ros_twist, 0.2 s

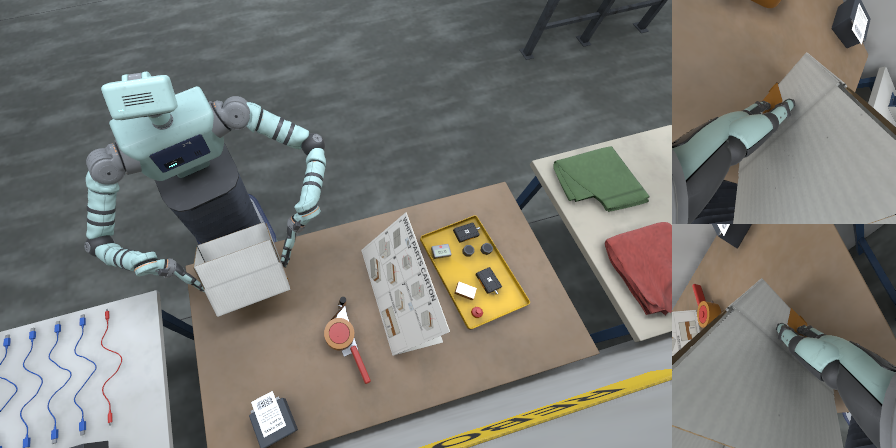R 488 -95 177, 11 99 -11, 48 -15 -86, 38, tips 55 77 71, 29 122 78, 5 132 82. L 520 130 179, -16 -98 -10, -50 -1 86, 40, tips 58 -74 72, 29 -122 78, 5 -132 82. Base. Camera 1105 109 1480, -39 19 -90, 48 88 -2

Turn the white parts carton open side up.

right_twist: {linear: {x: 0.033, y: -0.004, z: 0.005}, angular: {x: 0.09, y: 0.71, z: -0.01}}
right_gripper: {position: 0.047}
right_thumb: {thumb_x: 0.007, thumb_y: -0.013, thumb_z: 0.007}
right_index: {index_x: 0.000, index_y: 0.007, index_z: -0.003}
right_middle: {middle_x: 0.000, middle_y: 0.000, middle_z: 0.000}
left_twist: {linear: {x: 0.036, y: -0.006, z: 0.007}, angular: {x: 0.09, y: 0.69, z: -0.03}}
left_gripper: {position: 0.048}
left_thumb: {thumb_x: 0.000, thumb_y: 0.000, thumb_z: 0.000}
left_index: {index_x: 0.000, index_y: 0.000, index_z: 0.000}
left_middle: {middle_x: 0.000, middle_y: 0.000, middle_z: 0.000}
cmd_vel: {linear: {x: 0.000, y: 0.000}, angular: {z: 0.00}}
